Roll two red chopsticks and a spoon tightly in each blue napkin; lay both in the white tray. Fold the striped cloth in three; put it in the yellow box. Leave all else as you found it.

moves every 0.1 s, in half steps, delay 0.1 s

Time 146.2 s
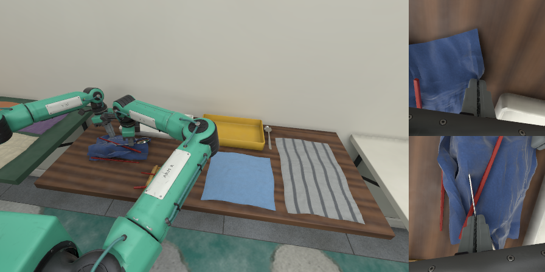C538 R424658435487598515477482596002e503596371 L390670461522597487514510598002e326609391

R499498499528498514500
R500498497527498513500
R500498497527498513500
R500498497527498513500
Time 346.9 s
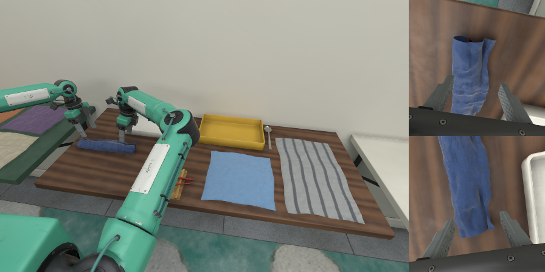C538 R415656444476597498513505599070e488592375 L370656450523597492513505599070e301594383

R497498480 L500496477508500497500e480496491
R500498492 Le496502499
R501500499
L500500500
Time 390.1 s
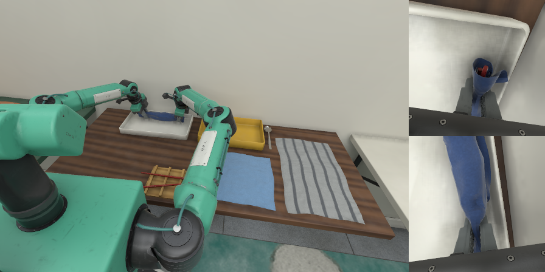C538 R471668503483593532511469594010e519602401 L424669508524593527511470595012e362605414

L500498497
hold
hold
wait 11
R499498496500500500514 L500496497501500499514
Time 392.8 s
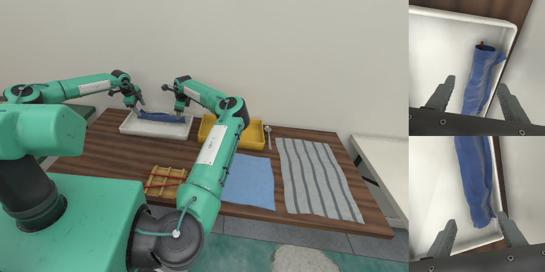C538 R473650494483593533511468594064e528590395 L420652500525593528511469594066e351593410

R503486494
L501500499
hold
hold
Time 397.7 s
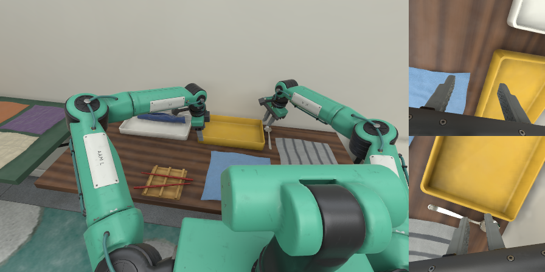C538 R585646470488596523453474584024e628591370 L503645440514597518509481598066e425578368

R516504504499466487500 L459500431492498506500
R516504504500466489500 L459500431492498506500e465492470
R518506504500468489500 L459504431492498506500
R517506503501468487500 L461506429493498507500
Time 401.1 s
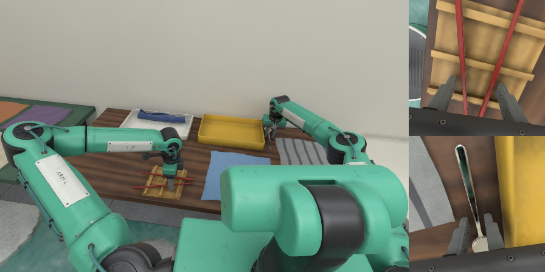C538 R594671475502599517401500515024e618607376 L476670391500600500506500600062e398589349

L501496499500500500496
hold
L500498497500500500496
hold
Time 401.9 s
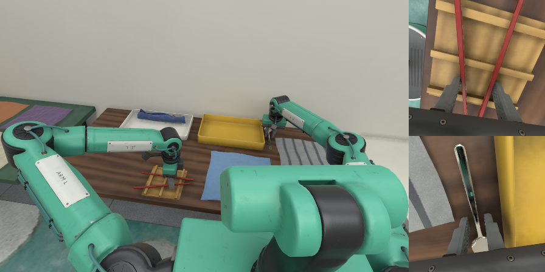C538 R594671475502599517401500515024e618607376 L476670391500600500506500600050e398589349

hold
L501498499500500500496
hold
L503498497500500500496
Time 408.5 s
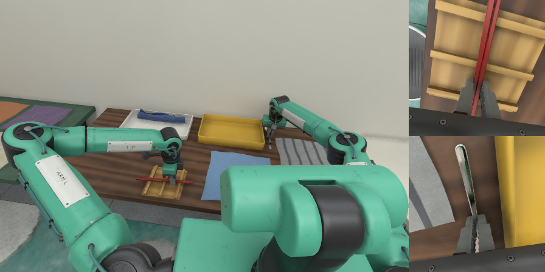C538 R594671475503598517401500515006e619607376 L476670391500600500506500600012e397589349

L500498497501500501497
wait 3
L501498499500500500497
R501498499 L501498499500500500497
hold
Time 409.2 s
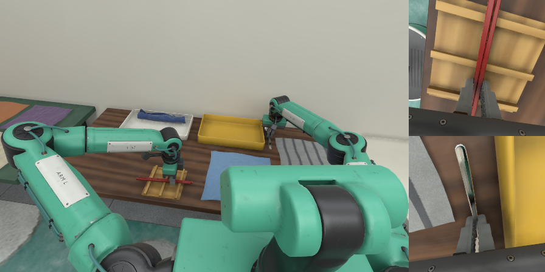C538 R594671475503598517401500515006e619607376 L476670391500600500506500600012e397589349

L503498497500500500497
L503498497500500500497
hold
L501498499500500500497
L501498499500500500497
hold
L500498497500500500497
hold
R501496496 L501496499500500500497
R501482496 L501488499500500500497
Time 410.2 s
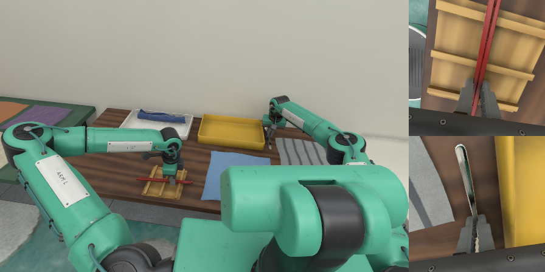C538 R594671475503598517401500515006e618607376 L476670391500600500506500600012e397589349

R503464497 L501478499
R501456496 L500472497501500501497
R501458496 L503472500501500501497
R501466496500508500500 L514470506500500500497e516482510
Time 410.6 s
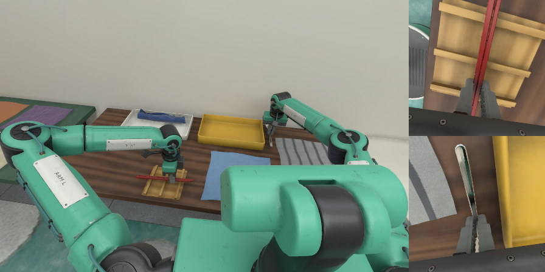C538 R594665475503598517401500515006e618604375 L476666391500600500506500600012e397588348

R503476497499516501500 L528470511500502500500e525478520
R504478496499518501500 L542474517e538478533
R506476494500518500500 L554478520500502500500e547480541
R508474492500518500500 L562482523e554482545
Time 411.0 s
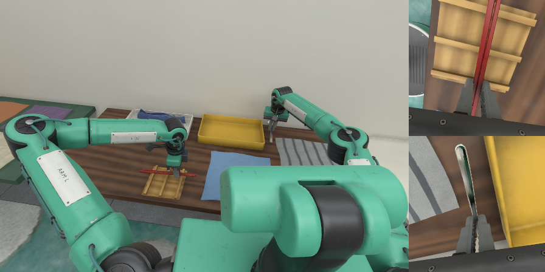C538 R595659475504599516403500524006e617602375 L482660394500600500507500600012e402583352

R511474489500520500500 L569486524501502499500e562484548
R516472487500520500500 L575488527
R520472486499518501500 L576490528500502500500
R521478482499518501500 L581494530500502500500
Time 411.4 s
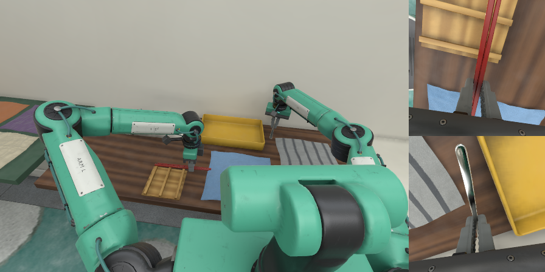C538 R597654473506599515408500539006e619598374 L497657400500600500508500600012e415579362

R524482482500518500500e516484493 L583496530
R528482480500518500500 L583498530501502499500
R528486477499518501500 L585498531503504500500e585500540
R528492477499518501500 L585504531e588504537
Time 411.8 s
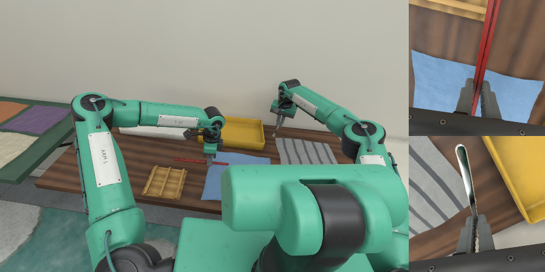C538 R602650470508599514414500551006e624593372 L515656407500600500510500600012e432579372

R528494477500520500500 L583506530500502500500e585512534
R527494479500520500500 L581508530e583516530
R527496479500518500500 L576510528501502499500
R525498480499518501500 L572512527
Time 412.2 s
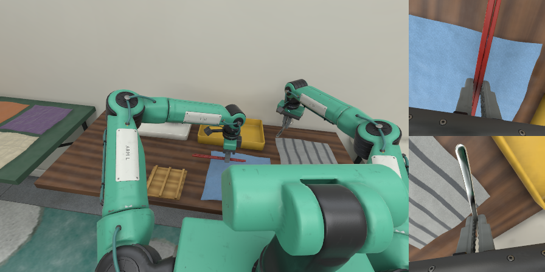C538 R609649466509599512423499563006e631591369 L534658415499600499511501599012e451580379

R524498482499518501500 L568516526501502499500
R521500482499518499500 L562518523501502499497
R520500483499520499500 L554522520501502499497
R517498486500520500500 L544522516501502499497
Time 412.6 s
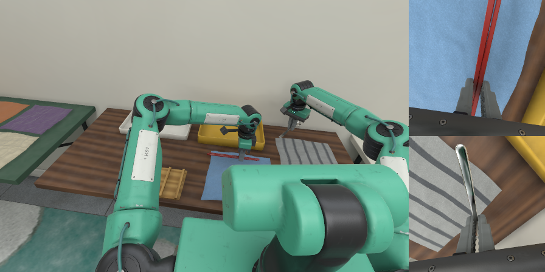C538 R614649462510599510432500574006e636590367 L549662421500600499513501599012e467585383

R511498489500516500500 L534520511501502501497
R506498492500510500500 L518510507501502501497
L504502501501500499497
L497498497501500499497
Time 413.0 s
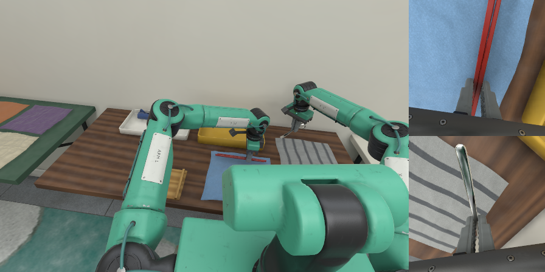C538 R617649460511599508442500581006e638589366 L557666424499600500514501599012e476589385

hold
L499496499500500500497
L499498499500500500497
L496498499500500500497
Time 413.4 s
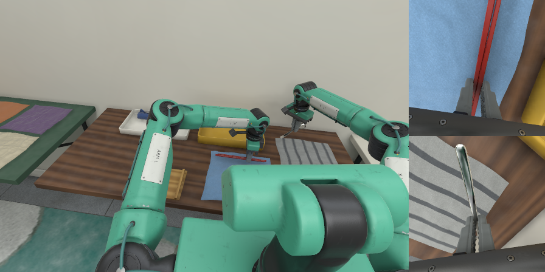C538 R617649460511599508442500581006e638589366 L557666424500600500514500599012e475589385

R496496499 L494498500500500500497
L496498499500500500497
L497498497500500500497
L499498499500500500497
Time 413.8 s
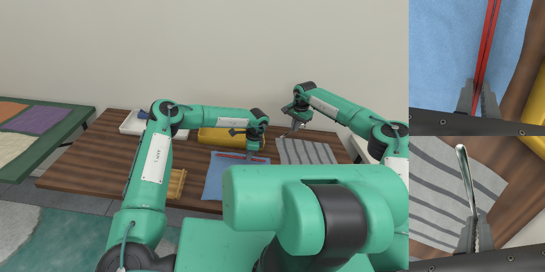C538 R617649460511599508442500581006e638589366 L557666424500600500514500599012e475589385

L499498499501500499497
L499498499501500499497
L499496499500500500500
hold
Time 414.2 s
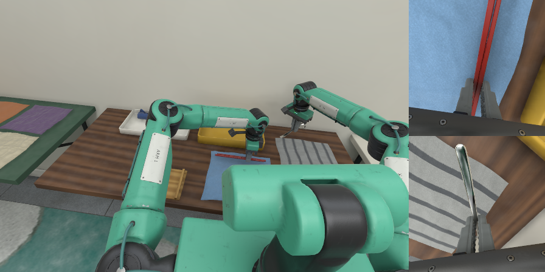C538 R617649460511599508442500581006e638589366 L557666424500600500514500599012e475589385

L499498496500500500497
L497498497500500500497
hold
L499498499500500500497
L499498499500500500497
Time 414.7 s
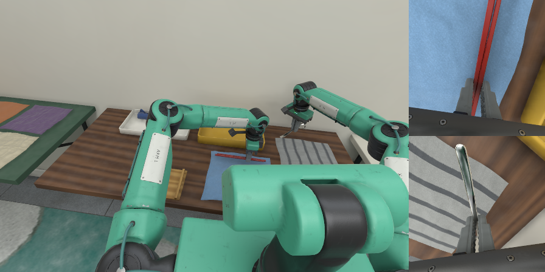C538 R617649460511599508442500581006e638589366 L557666424500600500514500599012e475589385

L499498499500500500497
L499498499500500500497
L499498499500500500497
L497498497501500499497
L499500499501500499497
L499506499500500500500
L501512499
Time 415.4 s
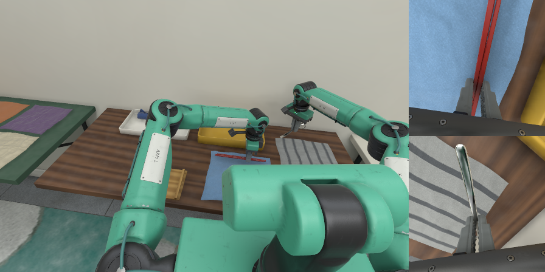C538 R617649460511599508442500581006e638589366 L557667424500600500514500599012e475589385

L503516500
L501518499
L500516500
L500512500500500500510
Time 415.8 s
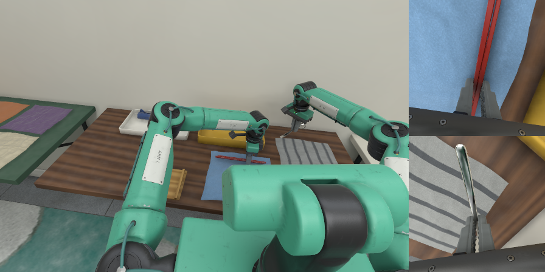C538 R617649460511599508442500581006e638589366 L557670424500600500514500599012e476592385

L499504499500500500506
hold
L499498499
L499498499501500499506
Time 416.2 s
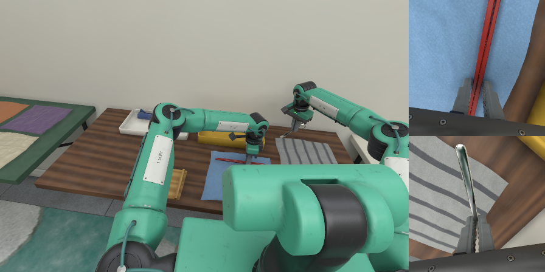C538 R617649460511599508442500581006e638589366 L557672424500600500514500599018e476593385

hold
L499498499500500500500
hold
hold
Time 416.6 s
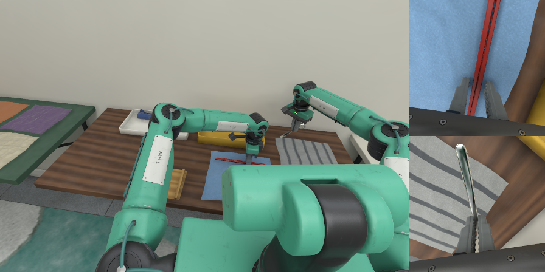C538 R617649460511599508442500581006e638589366 L558672424500600500514500599024e476593385

hold
L497486497
L497476497e503488497
L499472499
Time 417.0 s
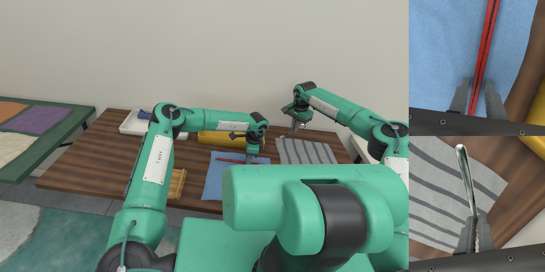C538 R617649460511599508442500581006e638589366 L557670424500600500514500599024e476592385

L499474496500500500518
L487474487
R496498496500502500500 L473474476500500497500
R489498486500508500500 L463476466
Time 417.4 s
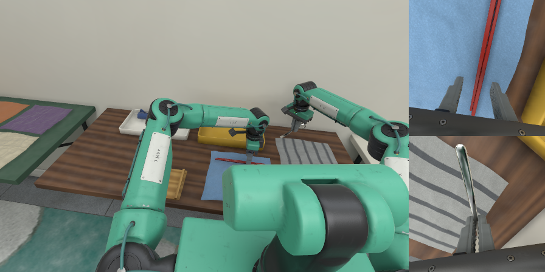C538 R617649460511599508442500581006e638589366 L556665423500600500514500599042e475588384

R477496475501512499500 L456482459
R469496469501514499500 L451484453500500497500
R465498467500516500500 L445488448
R458500466500518500500 L441490443497500497500
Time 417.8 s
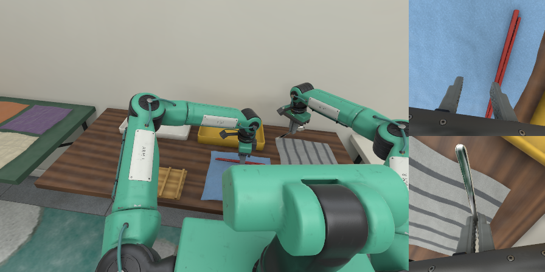C538 R612649455512599508450500587006e640587364 L546661413502600501514499599042e462583382

R453502465499518499500 L439494439e434484482
R449502466499516499500 L439494439499500499500
R446502466500516500500e483486503 L438496438499500499500
R442504465501516499500 L438500438500500497500
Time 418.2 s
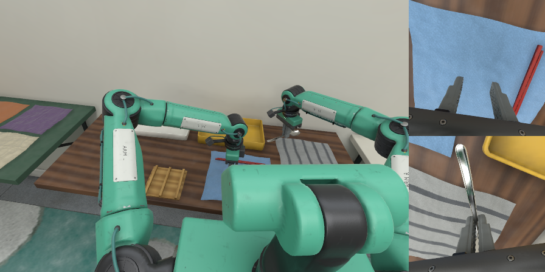C538 R602650448514599505462500593006e639584364 L533660400504600500515500599042e447579378

R438504466501516499500 L439502439500500497500
R436506467500516500500 L444502441497500497500
R438508469500516500500 L449504443
R436510470500516500500 L453508448499500499500e455500474
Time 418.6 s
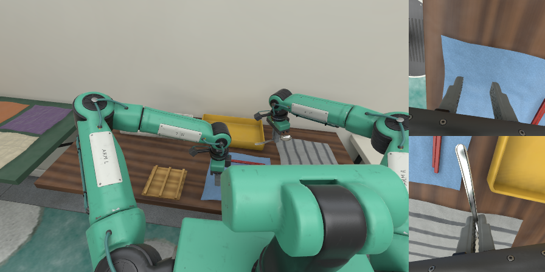C538 R588652441515599504474500597006e635581364 L520661387507600499515500599042e431579372

R436512470500516500500 L459510450
R436512473500516500500 L468510456499500499500
R439514476500516500500 L475512466499500499500
R441516477500516500500 L486508480
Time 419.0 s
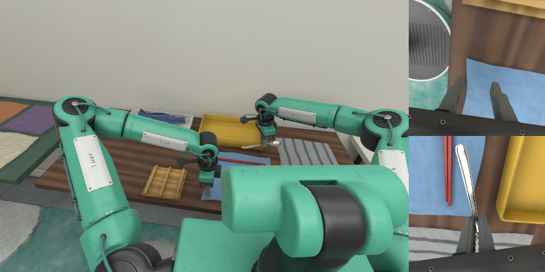C538 R574655435516599502487500599006e629581367 L512663377508600499514500599042e421579366

R442516479500516500500e453502515 L497502492500500500500
R448518482501516499500
R451518484501516499500
R455518486500516500500
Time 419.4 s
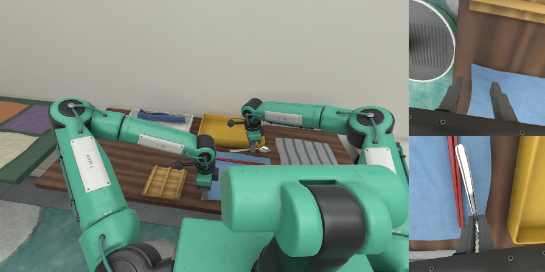C538 R561659431517599500499500600006e620581369 L511664376508600499514500599042e419580365

R460518489500516500500
R466518491500516500500
R472518494500514500500
R484510496500510500500
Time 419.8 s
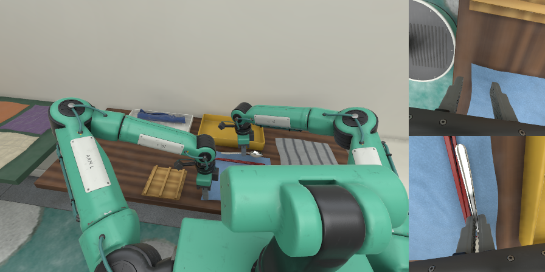C538 R552664429517599498512500599006e612583372 L511664376508600499514500599042e419580365

hold
hold
hold
hold
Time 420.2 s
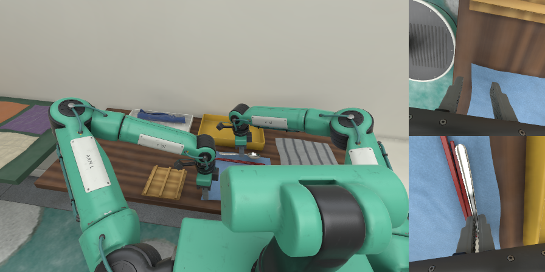C538 R551665429517599497515500599006e610584373 L511664376508600499514500599042e419580365

hold
R504498499
L503498497
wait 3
R503504497
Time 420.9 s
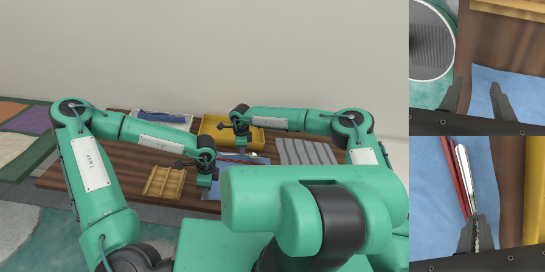C538 R551665429517599497515500599006e611584373 L511664376508600499514500599042e419580365

R507508496
R510512496501498499500
R510514496
R507514496
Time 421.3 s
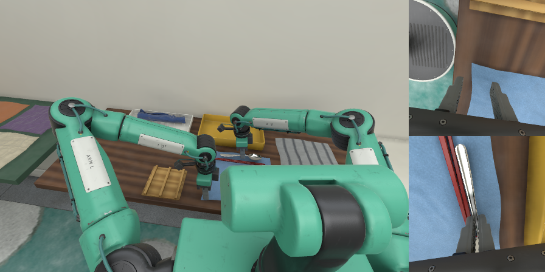C538 R552667429517598498514500599006e611585373 L511664376508600499514500599042e419580365

R507512496500500500510
R504506496500500500508
hold
hold
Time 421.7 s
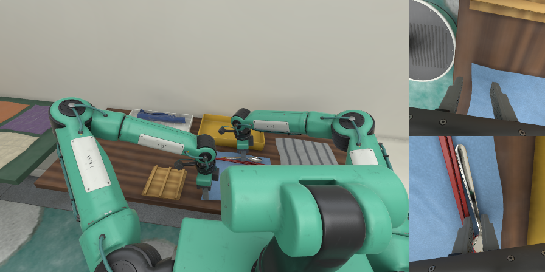C538 R553670428517598498514500599014e612586373 L511664376508600499514500599042e419580365

R501498499500500500504
hold
hold
hold
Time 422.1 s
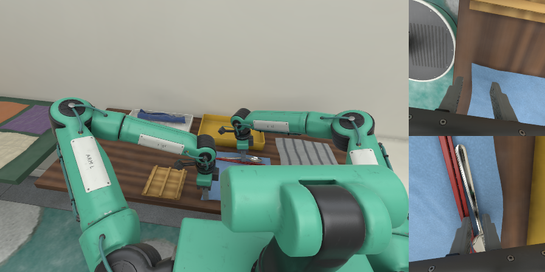C538 R553670428518598498514500599018e612586373 L511664376508600499514500599042e419580365

R500488497
R500480497
R501476499
R501476496500500503524
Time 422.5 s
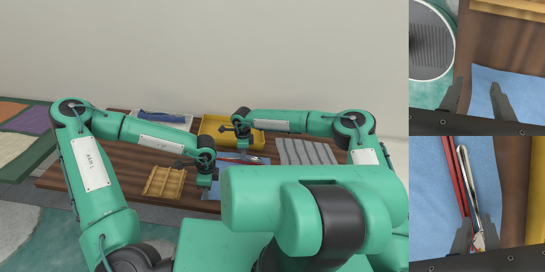C538 R553667428518598498514500599018e612585373 L511664376508600499514500599042e419580365

R507474482501500504500
R513474465501500507500
R518480448500500508500e545474480 L501498499
R521484436500500508500e554474475
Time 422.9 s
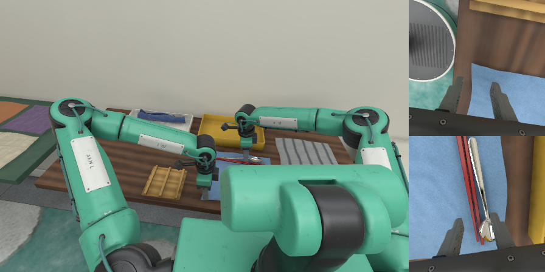C538 R555662423514599499514500599042e617581370 L511664376508600499514500599042e419580365

R523488426500500508500
R526492421500500508500
R527494417503500508500
R527496414500502508500
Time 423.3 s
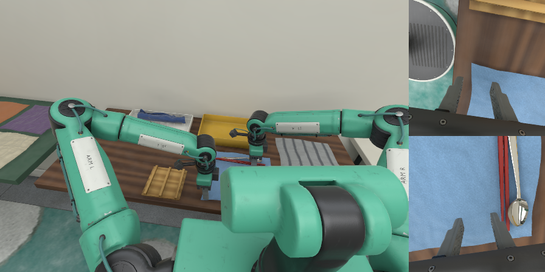C538 R560660407507600500514499599042e631576364 L511664376508600499514500599042e419580365

R526498412500502508500e558488465
R526500412500500508500e557488463
R524502414500500508500e552496465
R521506419500500508500e548502469
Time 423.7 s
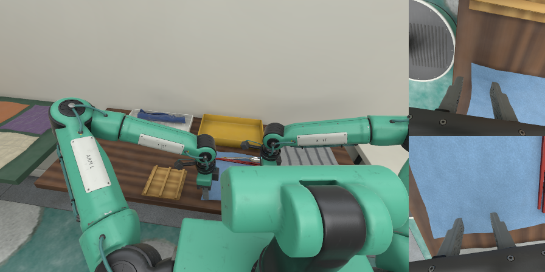C538 R566660388501600501514499599042e645572355 L511664376508600499514500599042e419580365

R519508425500500508500e544504470
R513510431500500508500
R509514441500500508500
R503514452500500506500
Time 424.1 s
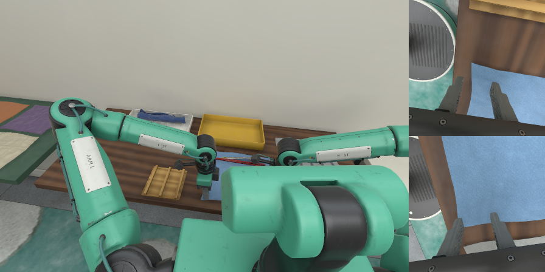C538 R569662372494600501514499599042e655573348 L511664376508600499514500599042e419580365

R500508472500500503500
hold
hold
R500500500
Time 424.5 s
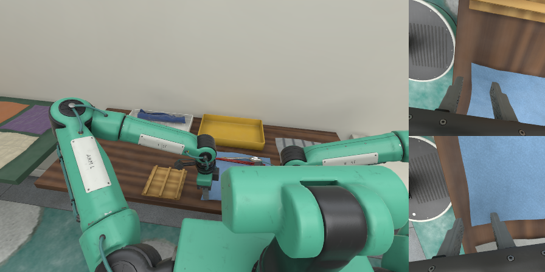C538 R570664367492600502514500599042e658574346 L511664376508600499514500599042e419580365

R501502499500500500496 L500502497500500500496
R503512494 L499514496
R504522490 L499526496500500500497
R503526492 L500530497
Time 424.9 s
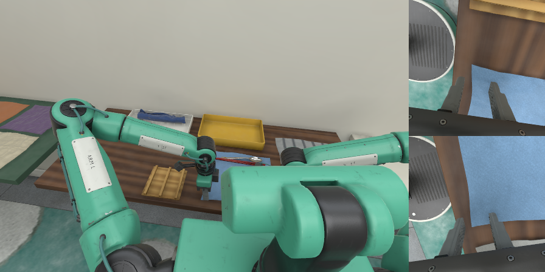C538 R570666367492600501514500599038e658575347 L511667375508600499514500599036e419581366

R501524496 L500526497
R500518497e494506508 L500518497
R499512499e494502506 L500512497
R499508499501500501497 L499508499
